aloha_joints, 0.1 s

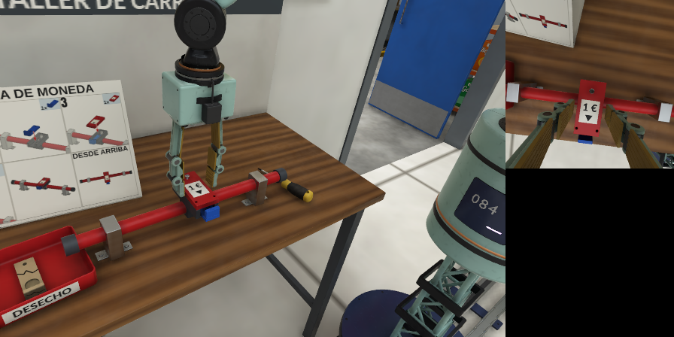R joints 34 49 106 0 25 -122, 663 -423 956, 0 0 -100, -100 2 0, 68. Torso joints 285. Base. Camera 980 128 1420, -55 -63 -55, -80 59 12
[0.587, 0.861, 1.847, -0.008, 0.432, -2.130, 0.39, 0.285, 0.000, 0.000, 0.000]

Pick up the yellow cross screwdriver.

[0.543, 0.801, 1.890, -0.195, 0.457, -1.919, 0.39, 0.286, 0.000, 0.000, 0.000]
